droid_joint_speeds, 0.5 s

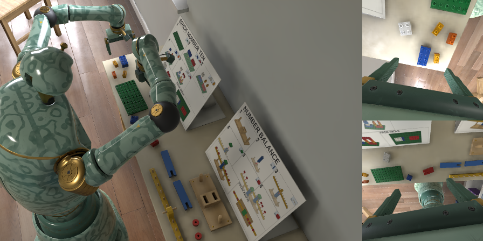R joints 130 11 -96 91 -99 109 -137, 466 5 282, 0 0 -100, 0 -100 0, 110. L joints 112 66 -110 85 122 -94 -54, 535 459 91, 0 2 -100, -98 18 0, 110. Torso joints 225. Base. Camera 94 -888 1374, 29 52 -80, 86 -51 -2

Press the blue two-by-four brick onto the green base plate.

[0.00, 0.00, 0.00, 0.00, 0.00, 0.00, 0.00, 0.00, -0.18, -0.05, 0.01, -0.03, -0.12, 0.21, -0.06, 0.56, 0.000, 0.000, -0.001, 0.000]
